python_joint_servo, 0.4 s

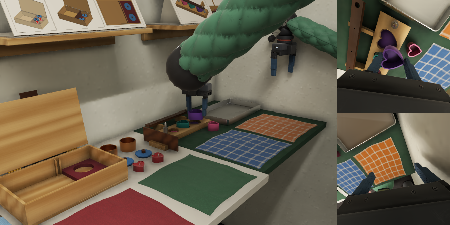R joints 22 33 -10 99 37 -114 14, 750 -438 213, 0 0 -100, 0 -100 0, 110. L joints 52 7 -65 61 48 -86 -20, 880 -69 75, 0 0 -100, -92 -40 1, 56. Torso joints 915. Camera -91 787 475, 77 -57 -30, -60 -80 -2
right.servo_j([0.391, 0.570, -0.174, 1.725, 0.652, -1.981, 0.249])
right.gripper.move(0.110)
left.servo_j([0.911, 0.124, -1.127, 1.063, 0.845, -1.502, -0.354])
left.gripper.move(0.056)
torso.move(0.915)

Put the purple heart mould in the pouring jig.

right.servo_j([0.391, 0.570, -0.174, 1.726, 0.652, -1.982, 0.250])
left.servo_j([0.959, 0.051, -1.151, 0.894, 0.869, -1.438, -0.604])
left.gripper.move(0.049)
